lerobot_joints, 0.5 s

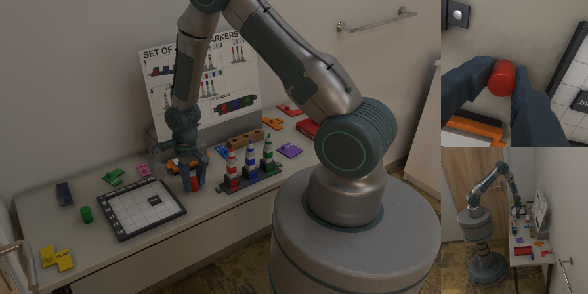R joints -9 47 118 -1 15 21, 488 68 22, 0 0 -100, 20 98 0, 27. Torso joints 251. Base. Camera -233 610 784, 60 -56 -57, -70 -72 -2
{"j1.pos": -8.5, "j2.pos": 47.2, "j3.pos": 117.8, "j4.pos": -0.5, "j5.pos": 14.8, "j6.pos": 20.8, "grip.pos": 30, "t1.pos": 251.1, "forward.pos": 0.0, "left.pos": 0.0, "turn_left.pos": 0.0}

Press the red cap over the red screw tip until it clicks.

{"j1.pos": -7.4, "j2.pos": 37.7, "j3.pos": 121.4, "j4.pos": -0.4, "j5.pos": 20.6, "j6.pos": 13.1, "grip.pos": 17, "t1.pos": 251.1, "forward.pos": 0.0, "left.pos": -0.1, "turn_left.pos": 0.0}
